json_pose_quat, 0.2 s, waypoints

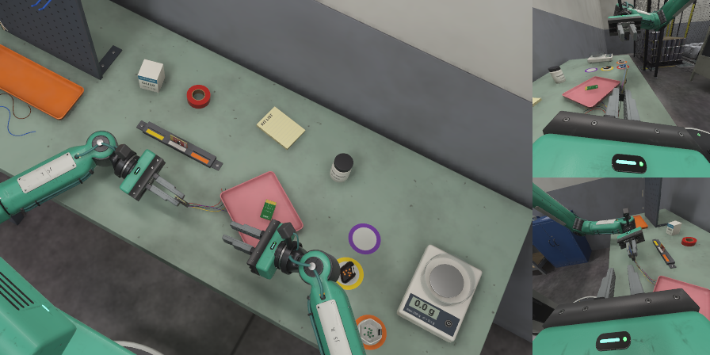R 491 -124 176, 0 95 -31, 100 0 0, 24. L 529 44 91, -6 -99 -11, -96 9 -25, 9. Camera 64 -341 1494, 40 15 -91, 48 -88 6
{"right": {"position": [0.491, -0.124, 0.176], "rotation": [0.415, -0.572, -0.571, -0.417], "gripper": 0.024}, "left": {"position": [0.529, 0.044, 0.091], "rotation": [0.425, 0.437, -0.602, 0.515], "gripper": 0.009}}

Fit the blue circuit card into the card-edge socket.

{"right": {"position": [0.488, -0.131, 0.179], "rotation": [0.407, -0.579, -0.577, -0.407]}, "left": {"position": [0.528, 0.043, 0.088], "rotation": [0.380, 0.394, -0.657, 0.519], "gripper": 0.000}}
